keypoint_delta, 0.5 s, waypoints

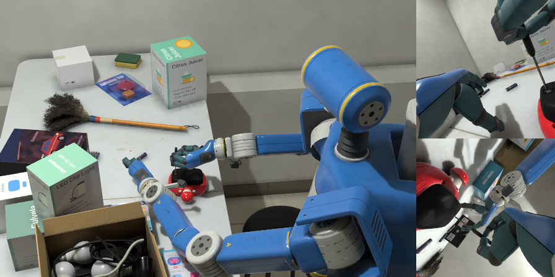R -103 1225 1545, -77 18 61, -61 3 -79, 0, tips 18 36 107, 19 54 108, 7 44 65. L -211 1313 1537, -14 76 64, 60 58 -55, 85, tips 15 3 124, 21 -97 125, 4 -97 125. Base. Camera 1363, 0 60 80, 100 0 0

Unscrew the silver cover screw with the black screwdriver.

R500504500503500504497500496t502515492i503486490m500500500 L499501501499497502505502498t500500500i500500500m500500500 B500500500
